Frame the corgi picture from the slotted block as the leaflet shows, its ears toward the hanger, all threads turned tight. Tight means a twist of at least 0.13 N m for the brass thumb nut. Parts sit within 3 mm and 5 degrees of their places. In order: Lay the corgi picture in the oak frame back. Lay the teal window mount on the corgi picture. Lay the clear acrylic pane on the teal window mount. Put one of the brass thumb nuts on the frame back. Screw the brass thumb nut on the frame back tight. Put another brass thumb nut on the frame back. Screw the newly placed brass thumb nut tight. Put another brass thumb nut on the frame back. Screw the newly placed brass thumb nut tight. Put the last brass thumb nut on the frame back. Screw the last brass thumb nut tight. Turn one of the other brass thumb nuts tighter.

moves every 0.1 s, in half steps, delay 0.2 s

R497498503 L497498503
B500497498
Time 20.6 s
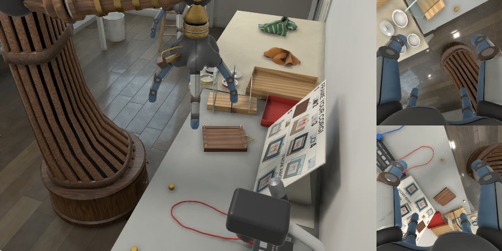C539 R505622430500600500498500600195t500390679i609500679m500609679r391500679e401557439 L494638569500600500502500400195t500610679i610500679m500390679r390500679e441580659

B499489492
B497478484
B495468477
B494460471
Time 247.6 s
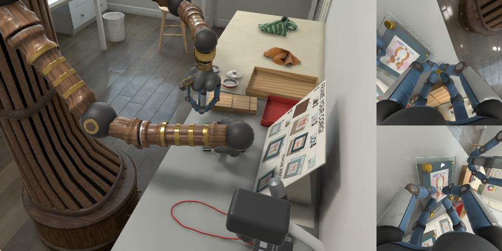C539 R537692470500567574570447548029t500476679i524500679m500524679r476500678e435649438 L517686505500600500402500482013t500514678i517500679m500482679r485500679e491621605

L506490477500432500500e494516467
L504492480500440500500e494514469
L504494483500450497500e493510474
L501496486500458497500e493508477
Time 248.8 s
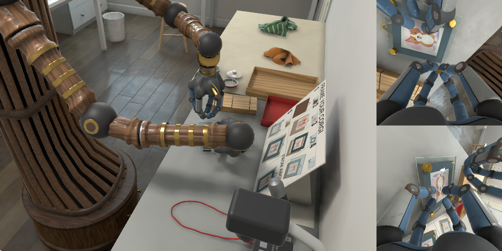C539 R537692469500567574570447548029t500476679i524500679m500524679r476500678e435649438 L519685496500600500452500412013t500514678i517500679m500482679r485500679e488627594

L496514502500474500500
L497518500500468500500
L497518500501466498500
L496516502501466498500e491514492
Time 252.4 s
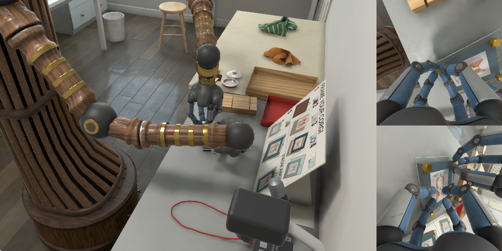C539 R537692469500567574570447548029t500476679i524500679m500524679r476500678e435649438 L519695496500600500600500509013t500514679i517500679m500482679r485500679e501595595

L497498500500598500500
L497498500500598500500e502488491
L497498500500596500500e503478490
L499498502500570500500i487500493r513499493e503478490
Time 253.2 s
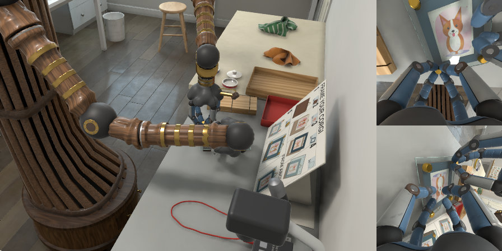C539 R537692469500567574570447548029t500476679i524500679m500524679r476500678e435649438 L519695495501600501548500412013t500514679i517500679m500482679r485500679e503585591

R499504502
R499510502
R499512502
R497512503r500500501
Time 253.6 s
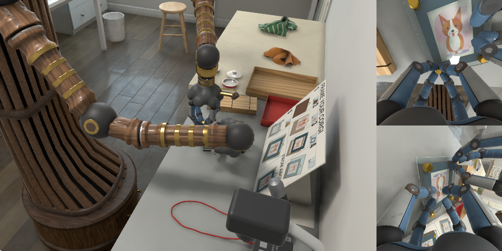C539 R537693469500567574570447548028t500477679i524500679m500524679r476500678e435649438 L519695495501600500548500412013t500514679i517500679m500482679r485500679e503585591

R497514503
R497514503t500496502
Rt500494503r496497502
Rt500492504r494496503
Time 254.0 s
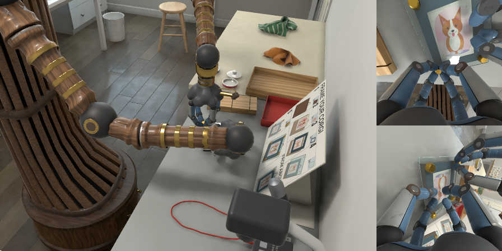C539 R538695469500567574570447548023t500481676i524500679m500524679r480502677e435648438 L519695495501600500548500412013t500514679i517500679m500482679r485500679e503586591

Rt500491504
Rt500490505r493495504
Rt500489505r492495504 Lt500496498i491500495m501509495r509499495
R496514505t500488505r491495504 Lt500499500i497500499m500503499r503500499
R496516505t500487506r490494504 L499498502500496500500t500501500i501500500m500499500r499500500
Rt500486506r489494504 L499500504500486500500t500501500i501500500m500499500r499500500
Rt500485507r488493505 L498500506500470500500t500502499i502500499m500498499r498500499
Rt500484507 L496500505499442502500t500502499i502500499m500497499r498500499e489556520
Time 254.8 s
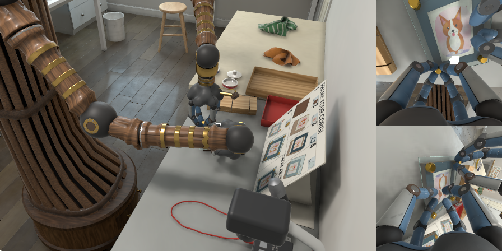C539 R538695469500567575570447548023t500481676i524500679m500524679r480502677e435648438 L519695496501600500551500414016t500516679i518500680m500481679r483501680e503586591

Rt500483507r487493505 L497500503499418502500t500506499i506500499m500494500r494499499e483580525
Rt500482507r486493505 L499502504500406500500t500506500i504500500m500496501
Rt500481507r485492505 L500500503501404498500m500500501
L498500499500404500500t500501500r499500500
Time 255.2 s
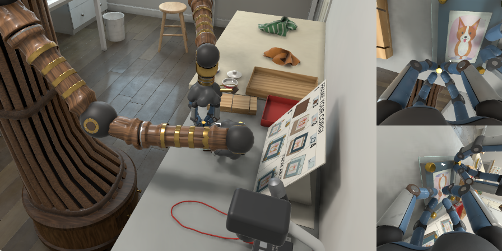C539 R538694469500567575570447548024t500480677i524500679m500524679r480501677e436648438 L518695496500600500585500447025t500521679i522500678m500477678r479500678e501597595

Rt500481508r484493506 L498500499500404500500e493522499
Rt500480508 L500500500500404500500t500499500
Rr483493506 L500498500501406498500r500500501
R493518505t500479508r482493506 L499500502500406500500e492526501
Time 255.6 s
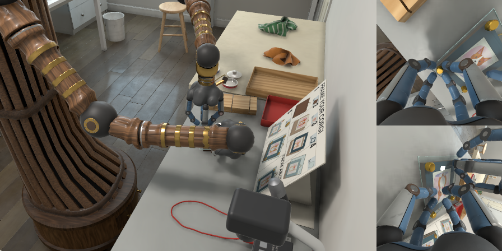C539 R538694469500567575570447548025t500479677i524500679m500524679r479500677e436648438 L518695496500600500598500518026t500523679i523500679m500477679r477500678e499602596

Rr482493507 L499500502500404500500
Rt500478508r481494507 L500500500500404500500
L498500499500404500500e490526497
R493518505r480494507 L499498502500402500500
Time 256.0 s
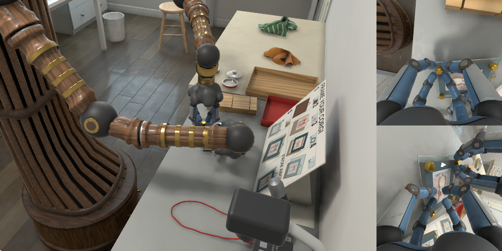C539 R538694469500567575570447548026t500479677i524500679m500524679r479500678e436648438 L518695496500600500562500579025t500523679i523500679m500478679r477500679e497609597

Rt500478508 L499498502501400498500
Rr480494507 L498500499500400500500e485530496
Rr479494507 L498500499498400499500
R493518505r479495507 L499500502500400500500
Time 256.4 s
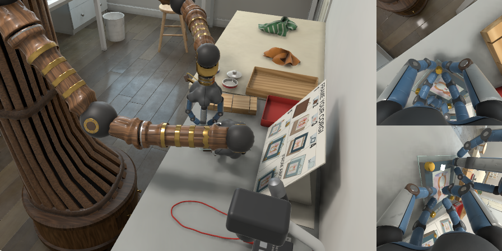C539 R538694469500567574570447548027t500478678i524500679m500524679r478499678e436648438 L518695496500600500492500600025t500523679i523500679m500478679r477500679e494615597

L500500500500402500500e485532493
L500500500500408500500e492518494
Rr479495507 L499500502500414500500e494512495
R493518505 L500500500501412498500
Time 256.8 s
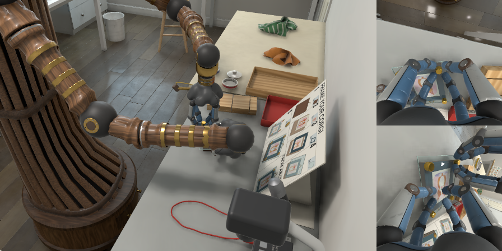C539 R538694469500567574570447548028t500477678i524500679m500524679r477499678e435648438 L519695496500600500426500567025t500523679i523500679m500478679r477500679e491621597

Rt500480507 L500500500500406500500e482530493
L497500500498402499500
R495518503t500481507r479496507 L499498502498400499500e478534492
L499500502500400500500
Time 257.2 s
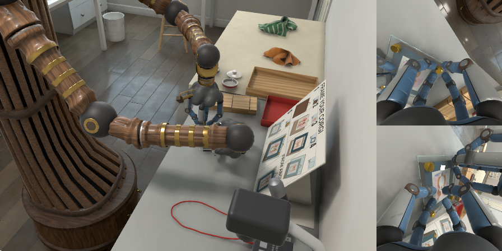C539 R538694469500567574570447548028t500477678i524500679m500524679r477499679e435648438 L519695496500600500400500504025t500523679i523500679m500478679r477500679e487628596

Rt500482507 L500500500500400500500e476532485
L500502500501398498500
Rr479496507 L499500502501396498500e474534484
Rt500483506 L497500500500398500500t500498500i499500500m500502500r503500500
